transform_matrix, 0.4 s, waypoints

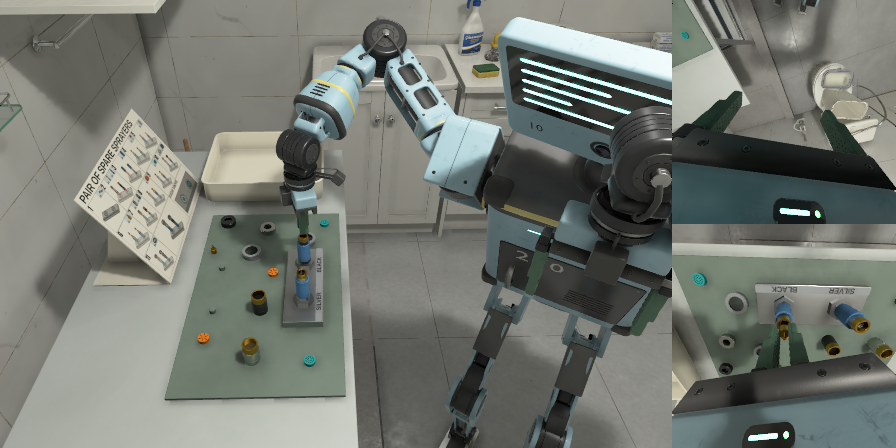R 205 -556 155, 0 0 -100, 68 73 0, 13. L 431 23 450, 0 0 -100, 0 100 0, 110. Base. Camera 931 -19 912, -65 -40 -64, -52 85 0
right matrix: -0.732 0.681 0.000 0.205 0.681 0.732 0.001 -0.556 0.000 0.001 -1.000 0.155; gripper: 0.013
left matrix: -1.000 0.000 0.001 0.431 0.000 1.000 0.000 0.023 -0.001 0.000 -1.000 0.450; gripper: 0.110
base: 0.000 0.000 0.000

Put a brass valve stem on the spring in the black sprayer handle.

right matrix: -0.732 0.681 0.000 0.205 0.681 0.732 0.000 -0.556 0.000 0.001 -1.000 0.143; gripper: 0.011
